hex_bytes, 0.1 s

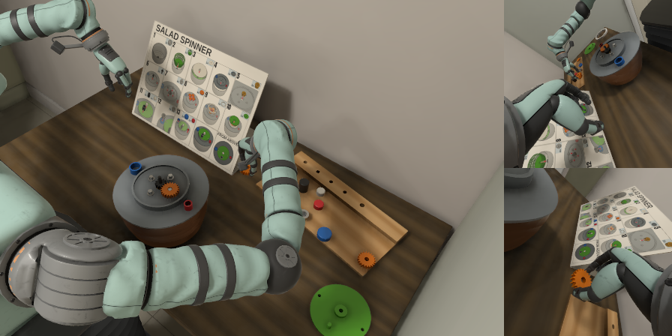R 12 776 719, 0 100 0, -45 0 89, 20, tips 13 17 105, 12 61 106, 6 37 53. L -314 652 856, 0 100 -1, -88 0 48, 24, tips 13 -14 104, 13 -64 105, 6 -36 62. Base. Camera 878, 2 74 68, 100 -3 0

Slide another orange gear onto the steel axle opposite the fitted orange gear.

84280A7BC80480881DF08800800800800800800800800800800800800800800800B33800800800800800800800800800800800800
